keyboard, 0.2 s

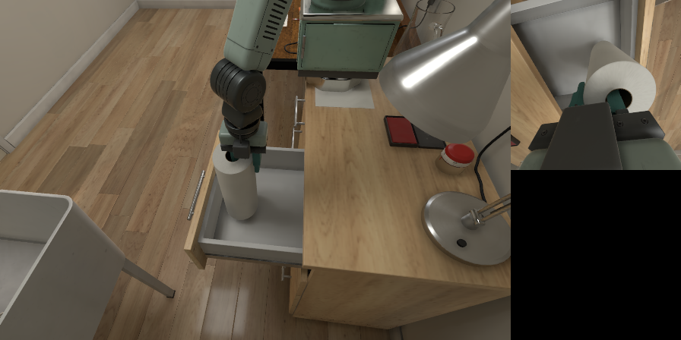R -42 490 380, 0 100 0, -99 0 12, 36. Camera 1369, -4 80 60, 100 5 0

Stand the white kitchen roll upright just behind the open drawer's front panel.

> a1 f8 x4
